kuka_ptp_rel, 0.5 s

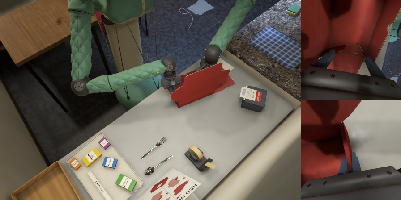R joints 41 33 -68 116 27 -94 78, 665 -63 39, 39 -7 -92, -16 -99 0, 9. L joints 82 43 -106 108 78 -72 -31, 693 157 84, -3 0 -100, -99 16 3, 93. Torso joints 831. Base. Camera 1205 -504 1151, -45 23 -86, 54 84 -5

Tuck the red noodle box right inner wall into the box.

R: PTP_REL {A1 -1.00, A2 0.13, A3 -1.49, A4 0.04, A5 -5.59, A6 1.51, A7 1.15}
R: GRIP(8.3)
L: PTP_REL {A1 -0.02, A2 -0.03, A3 -0.01, A4 -0.08, A5 0.02, A6 0.02, A7 -0.05}
L: GRIP(94.4)
